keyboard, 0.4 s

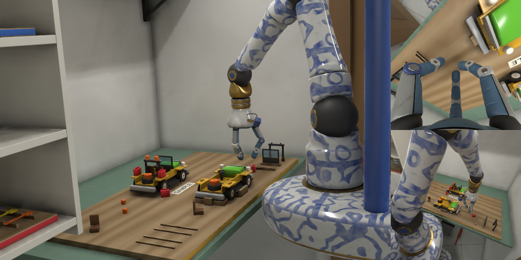R 127 387 1506, 0 100 -1, -100 0 8, 24, tips 0 -32 147, 12 7 146, -12 7 147. Base. Camera 471, -1 20 98, 100 6 0

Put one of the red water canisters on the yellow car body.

> d20 f20 w34 e4 x1
